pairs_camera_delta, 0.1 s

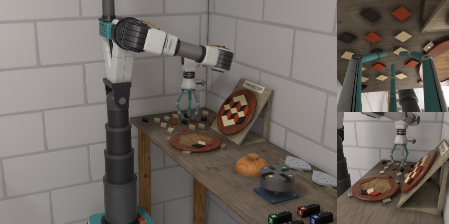R 103 21 2371, -1 97 26, -16 25 -95, 44, tips 0 -28 200, 24 14 199, -24 14 200. Base. Camera 1596, 0 -95 -30

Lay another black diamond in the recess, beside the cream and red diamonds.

position x=-9 y=-11 z=+45 rotation rx=+2.5 ry=+0.6 rz=-0.3 grip=-1 thumb thumb_x=+0 thumb_y=+0 thumb_z=+0 index index_x=+0 index_y=+0 index_z=+0 middle middle_x=+0 middle_y=+0 middle_z=+0 | base forward=+0 left=+0 turn_left=+0.0
